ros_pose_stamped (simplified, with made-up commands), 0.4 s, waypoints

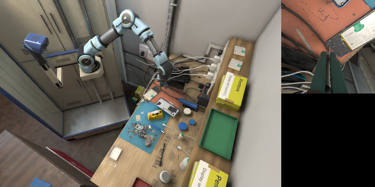R 638 -418 77, 5 21 -98, -96 28 1, 7. Camera 317 -1052 970, 14 56 -82, 96 -28 -3
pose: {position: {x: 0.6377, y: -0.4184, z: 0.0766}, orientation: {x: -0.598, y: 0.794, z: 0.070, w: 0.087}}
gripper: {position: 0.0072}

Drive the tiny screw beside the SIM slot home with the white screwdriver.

pose: {position: {x: 0.6433, y: -0.4177, z: 0.0758}, orientation: {x: -0.869, y: 0.482, z: 0.100, w: 0.050}}
gripper: {position: 0.0000}
